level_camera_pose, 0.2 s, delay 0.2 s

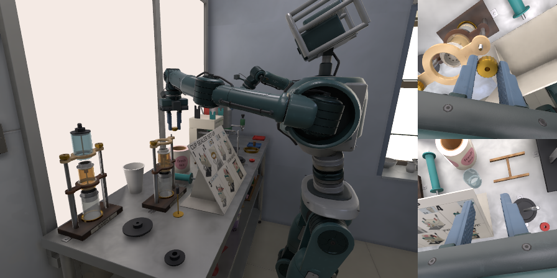R 131 146 1231, -54 82 20, 34 -1 94, 35. L -145 201 957, 0 100 1, 91 0 42, 27. Base. Camera 508, 0 26 97, 100 0 0
R533537558446582520534499594035 L464550489500600501591500542027 B500500500

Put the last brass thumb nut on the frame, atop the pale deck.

L460552490499600500591500542021
